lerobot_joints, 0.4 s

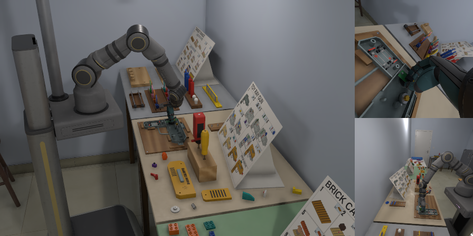R joints 25 49 15 107 46 38 -138, 440 33 42, 3 1 -100, 14 99 1, 18, tips 13 23 105, 20 54 106, 5 51 105. Torso joints 585. Base. Camera -127 -1506 901, 32 83 -46, 93 -37 -1
{"j1.pos": 25.2, "j2.pos": 49.4, "j3.pos": 15.2, "j4.pos": 106.8, "j5.pos": 46.4, "j6.pos": 37.7, "j7.pos": -137.6, "grip.pos": 22, "thumb_x.pos": 13.3, "thumb_y.pos": 22.5, "thumb_z.pos": 104.6, "index_x.pos": 20.4, "index_y.pos": 54.4, "index_z.pos": 105.6, "middle_x.pos": 5.1, "middle_y.pos": 51.5, "middle_z.pos": 104.6, "t1.pos": 584.6, "forward.pos": 0.0, "left.pos": 0.0, "turn_left.pos": 0.0}

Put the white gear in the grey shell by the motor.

{"j1.pos": 25.0, "j2.pos": 48.1, "j3.pos": 15.0, "j4.pos": 107.2, "j5.pos": 46.1, "j6.pos": 38.4, "j7.pos": -136.6, "grip.pos": 26, "thumb_x.pos": 13.2, "thumb_y.pos": 22.4, "thumb_z.pos": 104.6, "index_x.pos": 20.4, "index_y.pos": 55.1, "index_z.pos": 105.6, "middle_x.pos": 5.1, "middle_y.pos": 55.1, "middle_z.pos": 105.6, "t1.pos": 584.6, "forward.pos": 0.0, "left.pos": 0.0, "turn_left.pos": 0.0}
